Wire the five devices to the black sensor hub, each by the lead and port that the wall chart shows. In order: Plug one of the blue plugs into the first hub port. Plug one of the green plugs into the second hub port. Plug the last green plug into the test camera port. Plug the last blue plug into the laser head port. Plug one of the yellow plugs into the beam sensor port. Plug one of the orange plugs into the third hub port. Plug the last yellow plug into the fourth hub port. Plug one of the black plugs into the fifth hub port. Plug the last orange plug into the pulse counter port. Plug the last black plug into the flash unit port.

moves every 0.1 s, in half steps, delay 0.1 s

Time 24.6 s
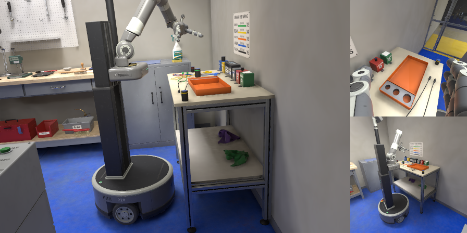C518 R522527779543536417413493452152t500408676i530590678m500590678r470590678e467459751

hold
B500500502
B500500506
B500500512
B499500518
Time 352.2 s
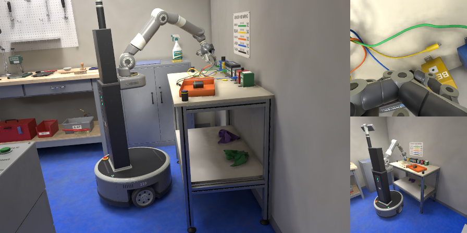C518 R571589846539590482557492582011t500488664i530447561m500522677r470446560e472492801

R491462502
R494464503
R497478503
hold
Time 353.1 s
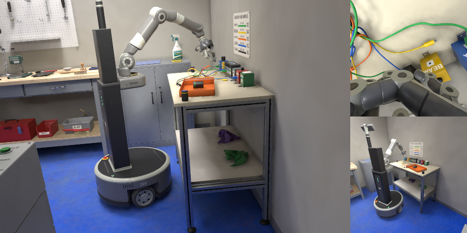C518 R570581847539590482557492582011t500488664i530447562m500522677r470446560e470489800

Rt500454517i500542607m500543506r500548612
Rt500433511i500617609m500553501r500625609
Rt500440501i500671546m500548495r500676539
Rt500461495m500529494
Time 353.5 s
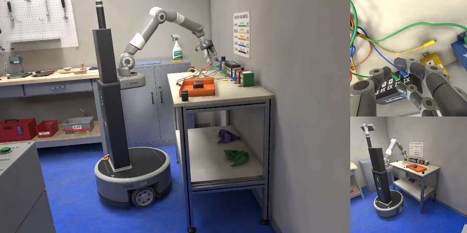C518 R570581847539590482557492582110t500437682i530511683m500570683r470517684e470489800

Rt500480494i500573475
Rr500521485
Ri500514489
R496500498500494500500t500507500i500510492m500492500r500504496
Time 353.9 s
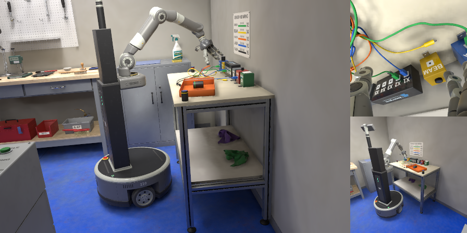C518 R570581847539590482557492582152t500409676i530616664m500590678r470621660e470489800

R487502498501486501500t500511500m500489500r500503497
R487504498504472504500t500511499m500490499
R493504498507454507500t500509499m500490499
R499506496507446510500t500507499m500489499
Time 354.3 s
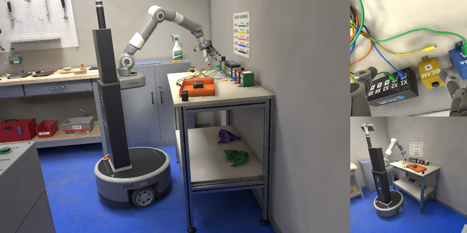C518 R568582847539591490542492590135t500420676i530624657m500578678r470621660e468487797

R500508494507442510500t500506500m500488500
R503508497505442512500t500506500m500488500
R502508496502444511500t500507500m500487500
R503506497502446511500t500508500m500488500e530530450
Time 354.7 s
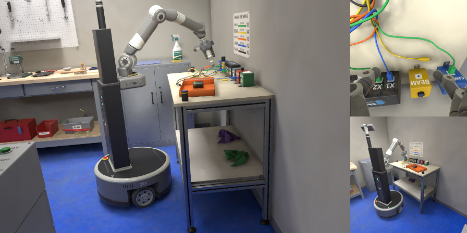C518 R567583847532594509500491600112t500427676i530624657m500563678r470621660e470488785

R501506499502448511500t500508500m500488500
R503508497501450510500t500509500m500488497
R501508499500452508500t500509500m500488493
R501506499498454510500t500510500m500487487
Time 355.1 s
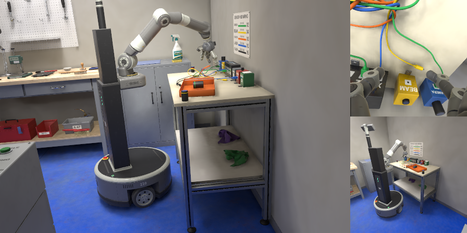C518 R567585847519596520462489592088t500436676i530624657m500547676r470621660e476495776

R503506497498456510500t500510500m500487486
R503506500497456508500t500510500m500489490
R501506499495456507500t500509498m500490495
R500506500494456508500t500511491m500492498
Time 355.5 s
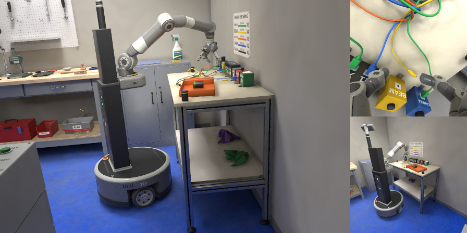C518 R568586846505597522433487573061t500447676i530624657m500531661r470621660e483503775

R501506499493456507500t500512486m500494499
R503506500494458505500t500512484
R503506500494462505500t500511489m500498500
R501506501493466504500t500509495
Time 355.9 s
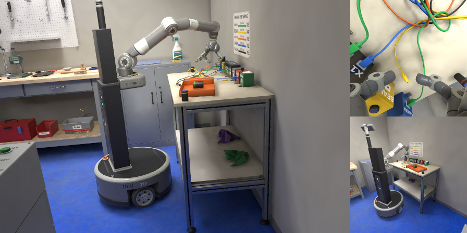C518 R568587846494598517413486547038t500463661i530624657m500524660r470621660e489509780

R501508501494468503500t500507499
R503512500494470503500t500505500
R506520497494472503500t500504501
R508524500496478501500t500505499i500499501m500496498r500503497
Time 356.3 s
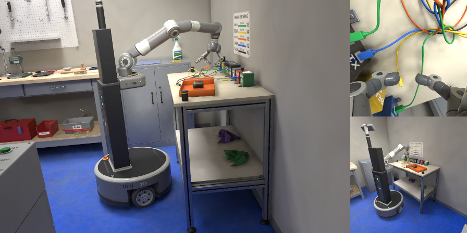C518 R568590846488599511404485525029t500471658i530624657m500523660r470621660e492514786

R508524500497488500500t500503500i500501500m500499500r500504497
R508522500t500502499i500498502m500495498r500503498e512520508
R508518500t500500501i500500499m500502501r500504496e508518500
R507514499r500502498
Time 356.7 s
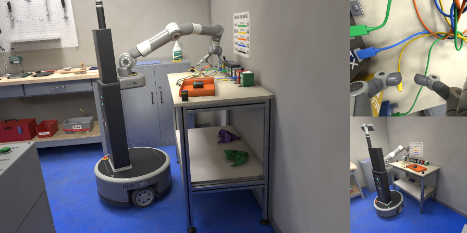C518 R570595846486599508403485517022t500475657i530623658m500520659r470624658e495519790

R503506500i500504497
R501504501i500503497r500503497
Ri500504496
Ri500501499
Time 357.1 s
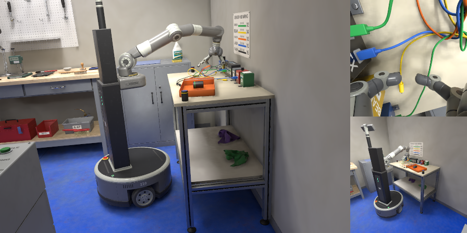C518 R571597846487599508403485518026t500474658i530623658m500523660r470622659e495521790

Ri500501499
hold
R501504499
R501514499
R503524500
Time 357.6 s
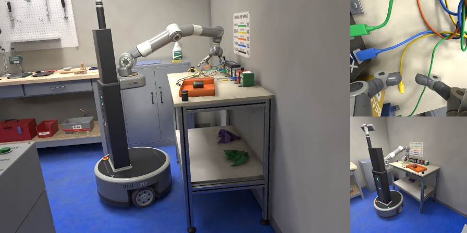C518 R571597846487599508403486518026t500474658i530625657m500523660r470622659e495521790

R503530500t500500499
R503530500
R503526500500500500500
R503524500
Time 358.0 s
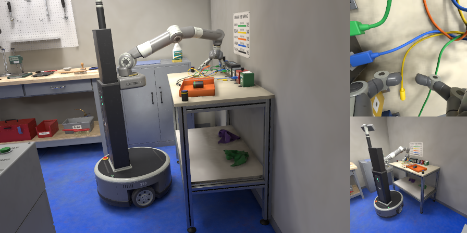C518 R571604846487599508403485517025t500474658i530625657m500523660r470622659e497524790

R503520500
R501514499
R500508500
R497506500500500500500t500501500
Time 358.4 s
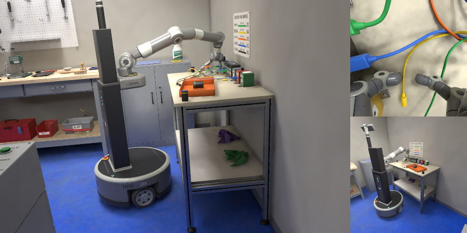C518 R572608846487599508403485517026t500474657i530625657m500523660r470622659e498526790

R493504498500498500500
R487500498500494500500
R482500501500492500500t500500501
R481500506500492500500
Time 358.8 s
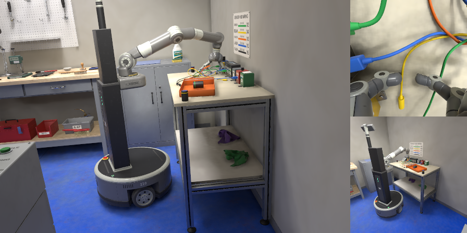C518 R570608846487599507402486514025t500475657i530625657m500523660r470622659e497525789

R484500512500492500500
R488500519501492501500
R491500525500494503500
R495500530499494501500
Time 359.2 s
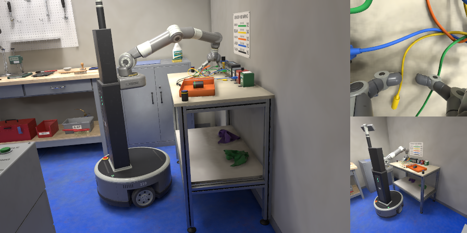C518 R567608849486599507401485509025t500475658i530625657m500523660r470622659e496523788

R497500532
R497502532500498500500
R500502530t500499500
R499500528
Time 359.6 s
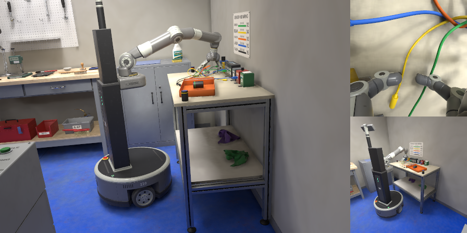C518 R566608856485599506401485506025t500475658i530625657m500523660r470622659e497525794

R498500524
R498502518
R500500511
R500500506
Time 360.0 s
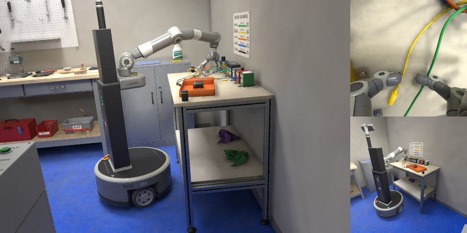C518 R566608861485599506401485506025t500474658i530625657m500523660r470622659e497526798

hold
R499500501
hold
hold
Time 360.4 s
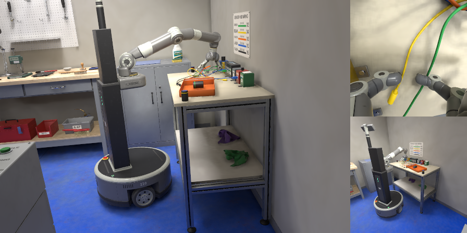C518 R565608861485599506401485506026t500474658i530625657m500523660r470622659e497526799

hold
R501502507
R501502516
R500502524
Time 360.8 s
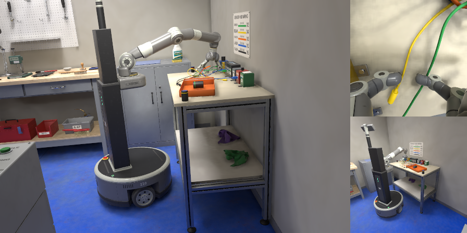C518 R566608862485599506401485506026t500474658i530625657m500523660r470622659e497527800

R502502526t500501500
R505502528
R507502529
R512502525t500500501
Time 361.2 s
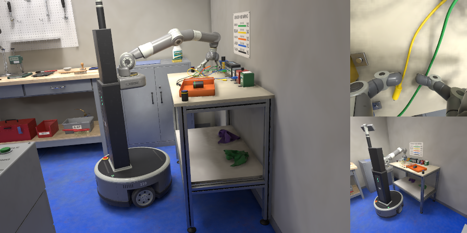C518 R566608868485599506401485506025t500475657i530625657m500523660r470622659e497530805

R515500519500498500500t500499501e505534528
R515500519e509548519
R517502512501502499500e514554506
R517502501500506497500e510538502
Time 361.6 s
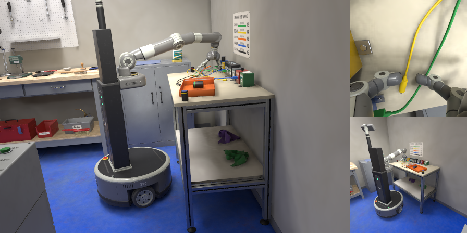C518 R569608873485599506401485505025t500475658i530625657m500523660r470622659e498538811

R512502495e503512503
R504500499500502500500
Rt500498501
hold
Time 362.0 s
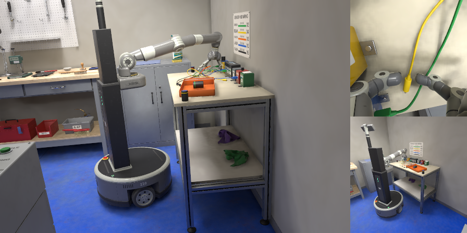C518 R571608873486599507401486508025t500475658i530625657m500523660r470622659e499542812

hold
R503502506497504500500
R501502513496510501500
R498504515494514503500
R499506514493514501500
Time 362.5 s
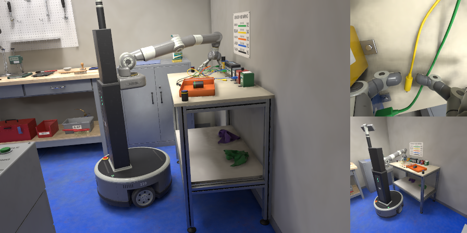C518 R571608874486599506402485512026t500474658i530625657m500523660r470622659e498544816

R500506511494510500500
R498508507497506500500
Rt500498501
hold
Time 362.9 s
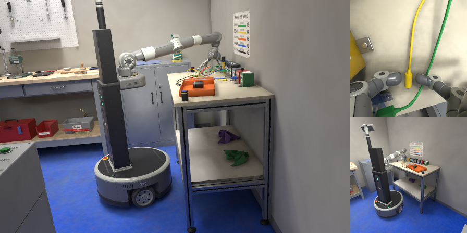C518 R571609876487599503403486520025t500475657i530625657m500523660r470622659e497547822

hold
Rt500504501m500495500r500503497
R499506501500500503500
Rm500495500
Rt500503501m500495500r500503497
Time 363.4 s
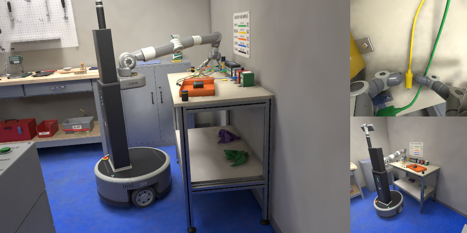C518 R572609876486599503403486521020t500477657i530625657m500520660r470622660e496547824

Rt500502501m500495500
Rt500502501m500495500
Rt500503501m500495500
Rt500499501m500499500
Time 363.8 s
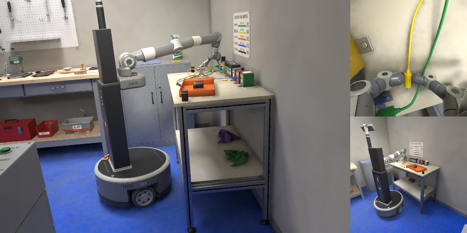C518 R572609876486599503403486521011t500480657i530625657m500515660r470621660e496548824

R497506500t500506497i500497503m500489494r500502498
Rt500513493i500493506m500478486r500499501
Rt500518490i500493506m500471480r500495504
Ri500492506r500493505
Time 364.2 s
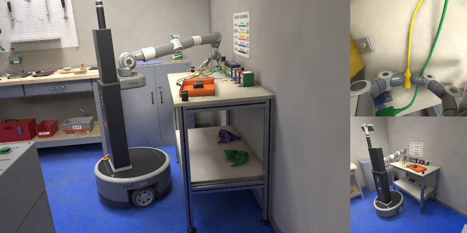C518 R571609876486599503403486521007t500482656i530622659m500512659r470620662e496548824

Rt500517490i500492506r500492506
Ri500492506m500472481r500492505
Rt500517490i500492505r500492505
Ri500492505r500493504
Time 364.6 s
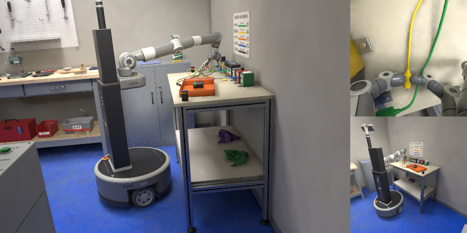C518 R571609876486599503403486521006t500483656i530612667m500512659r470611668e496548824

Rt500518490i500492505r500493504
Ri500492505r500493504
Ri500493504r500494503
hold
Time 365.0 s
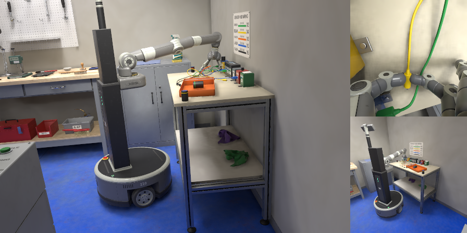C518 R571609876486599503403486521006t500483656i530603673m500512659r470602673e496548824

Rr500497501
Ri500498501m500471480r500497501
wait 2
Ri500515491r500515492
Ri500517489r500518490
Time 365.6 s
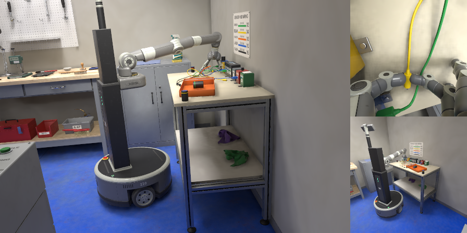C518 R571609876486599503403486521006t500483657i530598675m500512659r470596675e496548824

Ri500517489r500517489
Ri500516488r500516488
Ri500513489r500514489
hold
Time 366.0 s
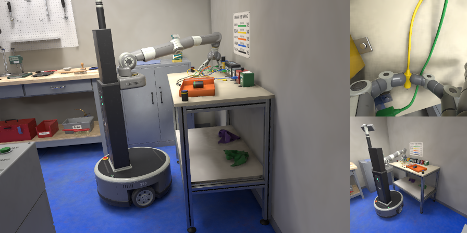C518 R571609876486599503403486521006t500483657i530621661m500512659r470620661e496548824

hold
hold
hold
R499492499
R497480497
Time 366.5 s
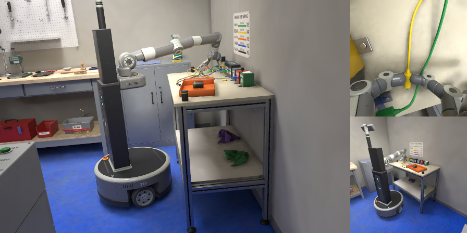C518 R571609876486599503403486521006t500483657i530626655m500512659r470626656e496548824

R495468494
R492462491
R491462487
R486468485500502500500
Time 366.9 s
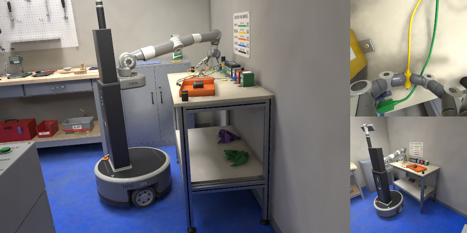C518 R570603875486599503403485521005t500483657i530626655m500512660r470626656e496543821

R481476482501508501500
R477484478501514504500
R481492477502526509500
R485498478504536510500e509494442
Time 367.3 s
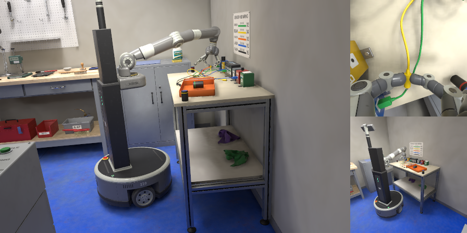C518 R566597871485599504405485526005t500483657i530626655m500512660r470626656e498533809

R488500475507544510500
R493502471509552510500
R496502469512562513500
R498504469515570513500
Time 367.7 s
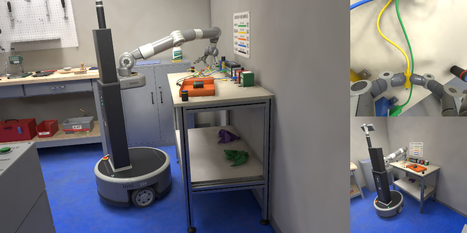C518 R564598866481597514420476556005t500483657i530626655m500512660r470626656e500532794

R503504470518574511500e489484393
R508504473519576509500e476466403
R516506479520572506500e472460422
R528510483518562502500
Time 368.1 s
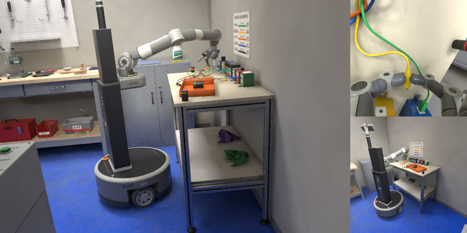C518 R564598860487593535464463586005t500483657i530626655m500512660r470626656e497527773

R542510486514542501500
R550510489508522500500
R547510495
R535504500
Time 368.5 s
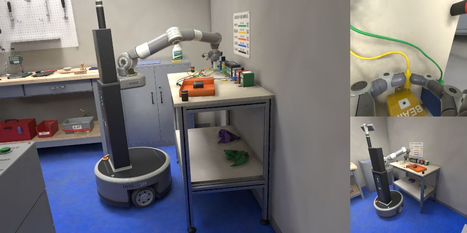C518 R573600857499589546495454589005t500483657i530626655m500512660r470626656e496526766

R524502500
R516502499
R508502500
hold
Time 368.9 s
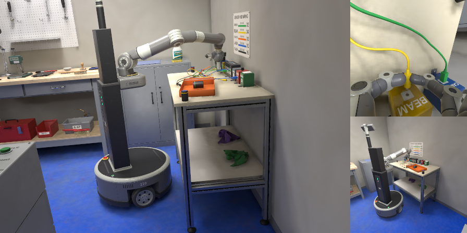C518 R579601857499589546495454588005t500483657i530626655m500512660r470626656e498530770

R500500500
hold
hold
R501496499499502499500
R503494500500504497500
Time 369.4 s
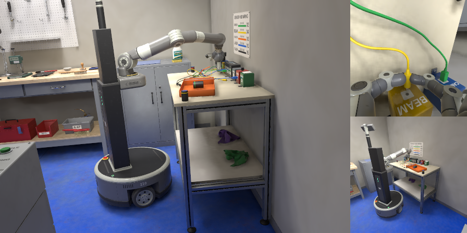C518 R579601857500589546495454589005t500483657i530626655m500512660r470626656e498530770

R506496500
R507498499
R506500500
R506500500
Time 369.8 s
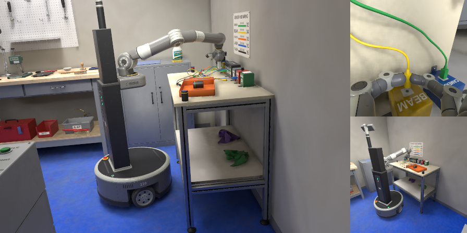C518 R581600857501589546496454589005t500483657i530626655m500512660r470626656e498529770

R507500502
R507500502
R508500500
R508500500
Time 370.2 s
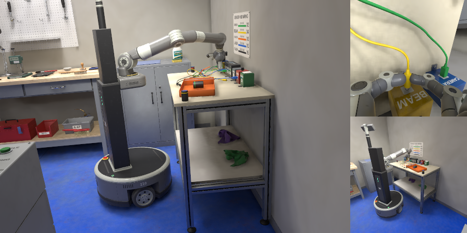C518 R582600857502589546496454589005t500483657i530626655m500512660r470626656e498530772

R507500502
R510498499
R513500499
R513500499
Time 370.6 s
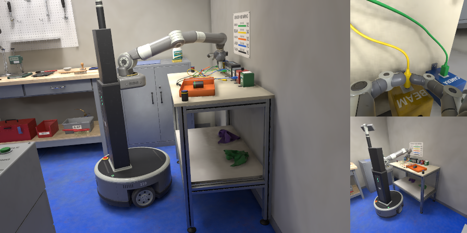C518 R583601858501589546496454589005t500483657i530626655m500512660r470626656e499531773

R514498498
R514498498
R516500499
hold
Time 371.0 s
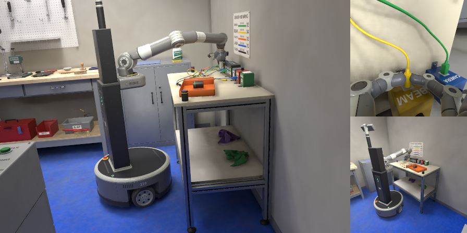C518 R585601858501589546496454589005t500483657i530626655m500512660r470626656e499532775

hold
R504500499t500510495m500483490
R500498500t500501499m500498499
Rt500499500m500501500
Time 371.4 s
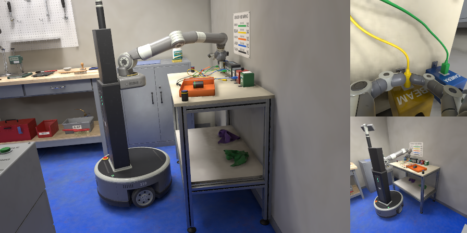C518 R585600858502589546496454589006t500483657i530626655m500512660r470626656e499532775

R500498500t500497500m500502500
R500494497t500497499m500503499
R499486493t500493499m500508499
R498476489t500493500i500499501m500510500r500499501
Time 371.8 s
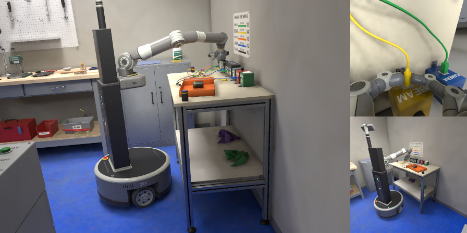C518 R585599857502589546496454589012t500479657i530626655m500515660r470626656e499531774

R495468483t500496501m500507500
R490460477
R486452470499502501500i500499501
R472444461498508504500e475462461
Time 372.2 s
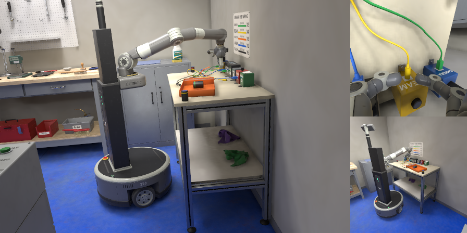C518 R583592853502589546496454589025t500474658i530625656m500523660r470625657e497527772

R460442450498518510500
R451452444493544522500
R447462446487568536500
R451472444486582540500
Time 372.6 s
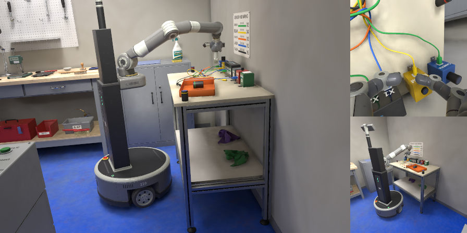C518 R574580841502591542524459588026t500474658i530625656m500523660r470625657e489515762

R461480438484588539500
R470486435484588536500e466454504
R477490440485586533500e471464507
R481494441485580528500e475468512
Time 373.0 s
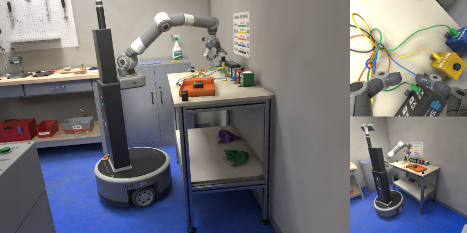C518 R566576828501595530583483553026t500474658i530625656m500523660r470625657e479502761

R485496443486574524500
R489496444487568518500
R491498446485564516500
R489500447487564515500
